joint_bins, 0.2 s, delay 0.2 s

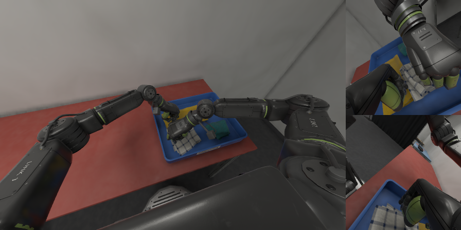R joints 63 59 -87 120 95 -43 -42, 336 -109 80, 0 12 -99, -1 99 12, 0, tips 21 44 81, 18 46 124, 6 44 74, -10 40 66, -22 39 60. L joints 71 4 -84 68 96 -60 -30, 444 -128 85, -17 4 -98, -1 100 4, 0, tips 21 -44 80, 17 -47 124, 6 -44 74, -10 -40 66, -23 -39 60. Torso joints 465. Base. Camera 96 -24 607, 59 -18 -78, -30 -96 0

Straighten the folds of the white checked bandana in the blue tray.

110 125 132 115 147 137 95 0 128 128 128 128 128 128 128 128 128 128 128 128 128 128 128 128 128 128 128 128 128 128 0 128 128 128 128 128 128 128 128 128 128 128 128 128 128 128 128 128 128 128
